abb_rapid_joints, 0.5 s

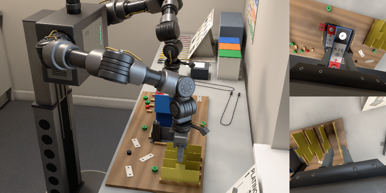R joints 102 31 -127 75 -63 18 -51, 612 -349 157, 0 0 -100, 10 -100 0, 28. L joints 109 -2 -111 92 -67 18 10, 499 -1 234, 0 0 -100, 10 -100 0, 40. Torso joints 774. Base. Camera 798 -1446 1009, -25 84 -48, 96 28 -1
T_ROB_R: MoveAbsJ [102.0,30.8,-126.6,74.7,-63.1,17.6,-50.8], vmax, fine, tool0;
T_ROB_R: g_MoveTo 27.9;
T_ROB_L: MoveAbsJ [109.1,-2.0,-111.5,91.9,-67.3,18.3,9.5], vmax, fine, tool0;
T_ROB_L: g_MoveTo 39.7;
Set_torso [773.5];
Set_base [0.0,0.0,0.0];

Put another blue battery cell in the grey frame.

T_ROB_R: MoveAbsJ [102.1,31.1,-126.5,75.1,-63.1,17.3,-50.6], vmax, fine, tool0;
T_ROB_L: MoveAbsJ [107.3,-2.2,-112.1,91.8,-66.7,16.4,10.1], vmax, fine, tool0;
T_ROB_L: g_MoveTo 0.0;
